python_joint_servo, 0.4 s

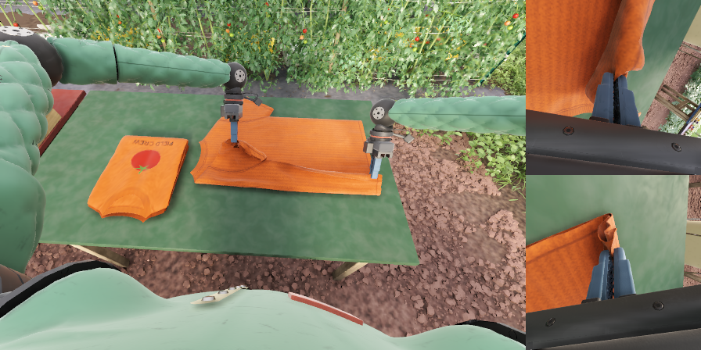R joints 85 47 -118 96 109 -87 -50, 635 -309 63, -62 -6 -78, -78 -7 62, 4. L joints 83 39 -109 91 116 -89 -37, 689 193 111, -62 -5 -78, -78 -7 62, 3. Torso joints 794. Base. Head 8 56. Camera 137 9 740, 55 8 -83, 14 -99 0
right.servo_j([1.489, 0.812, -2.058, 1.677, 1.906, -1.527, -0.881])
right.gripper.move(0.004)
left.servo_j([1.453, 0.679, -1.897, 1.588, 2.019, -1.558, -0.654])
left.gripper.move(0.003)
torso.move(0.794)
base.move(0.000, 0.000, 0.000)
head.move(0.140, 0.976)

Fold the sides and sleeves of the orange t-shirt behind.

right.servo_j([1.483, 0.785, -2.074, 1.633, 1.933, -1.535, -0.906])
right.gripper.move(0.001)
left.servo_j([1.413, 0.636, -1.898, 1.483, 2.023, -1.572, -0.716])
left.gripper.move(0.000)
